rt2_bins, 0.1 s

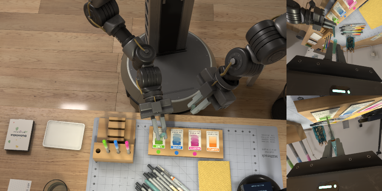R 570 -200 87, 98 0 -20, 0 100 0, 13. L 558 -108 279, 15 -55 -82, 97 26 0, 12. Camera 887 -320 1221, -39 7 -92, 20 98 -1

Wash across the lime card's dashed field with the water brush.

0 126 125 129 128 128 128 233 128 128 128 128 128 128 254
